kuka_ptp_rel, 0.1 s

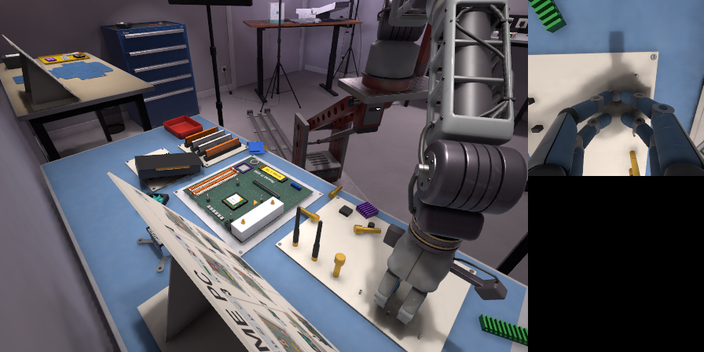R joints 30 71 56 0 53 30, 875 -366 15, 1 0 -100, 50 -87 1, 10, tips 18 -12 147, 18 14 147, -18 15 146, -18 -15 146. Torso joints 504. Base. Camera 1050 -637 439, -79 18 -59, 23 97 -1

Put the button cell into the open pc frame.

PTP_REL {A1 0.00, A2 0.05, A3 -0.05, A4 0.00, A5 0.00, A6 0.00}
GRIP(10.2)
SET_middle({middle_x 0.0, middle_y -1.1, middle_z 0.0})
SET_ring({ring_x 0.0, ring_y 1.1, ring_z 0.0})
